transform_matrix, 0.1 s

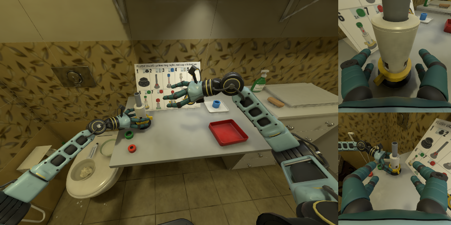R 531 -110 1060, 48 78 -41, 85 -52 0, 74, tips 19 -46 131, 19 45 131, -19 46 131, -19 -46 131. L 621 50 881, 52 -78 -35, -83 -55 0, 99, tips 19 58 132, 19 -58 131, -19 -58 131, -19 58 131. Base. Head -11 41. Camera 136 -17 1322, 73 -15 -66, -20 -98 0
right matrix: 0.210 0.853 0.478 0.531 0.350 -0.522 0.778 -0.110 0.913 0.004 -0.409 1.060; gripper: 0.074; thumb: 0.019 -0.046 0.131; index: 0.019 0.045 0.131; middle: -0.019 0.046 0.131; ring: -0.019 -0.046 0.131
left matrix: 0.192 -0.835 0.516 0.621 -0.289 -0.550 -0.783 0.050 0.938 0.002 -0.347 0.881; gripper: 0.099; thumb: 0.019 0.058 0.132; index: 0.019 -0.058 0.131; middle: -0.019 -0.058 0.131; ring: -0.019 0.058 0.131
base: 0.000 0.000 0.000
head: -0.200 0.721

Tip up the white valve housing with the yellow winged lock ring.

right matrix: 0.210 0.853 0.477 0.530 0.350 -0.521 0.778 -0.109 0.913 0.004 -0.408 1.060; gripper: 0.075
left matrix: 0.192 -0.833 0.518 0.623 -0.289 -0.553 -0.782 0.047 0.938 0.001 -0.347 0.881; gripper: 0.100
